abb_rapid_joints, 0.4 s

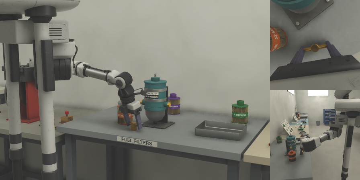R joints -70 89 105 136 -62 -76 -73, 626 18 27, 28 2 -96, 5 -100 -1, 72. Torso joints 604. Base. Camera -427 -1352 466, 60 78 -16, 79 -61 0
MoveAbsJ [-70.1,88.7,104.9,136.1,-62.2,-75.9,-73.1], vmax, fine, tool0;
g_MoveTo 71.6;
Set_torso [603.7];
Set_base [0.0,0.0,0.0];

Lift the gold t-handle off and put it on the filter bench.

MoveAbsJ [-70.1,88.7,104.9,136.2,-62.2,-75.9,-73.1], vmax, fine, tool0;
g_MoveTo 87.6;
Set_base [0.1,0.0,0.0];
